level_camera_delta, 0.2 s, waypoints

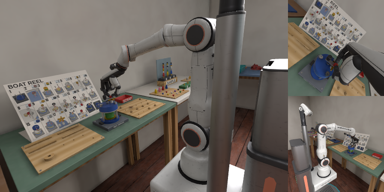R -221 278 901, -4 100 2, -85 -5 52, 0, tips 21 51 154, 26 83 156, 9 62 90, -14 59 81, -31 59 73. Base. Camera 426, -2 30 95, 100 8 0

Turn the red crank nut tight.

R500502500501510500499t506516492i503484492m500502498r500501499l501500500 B500500500
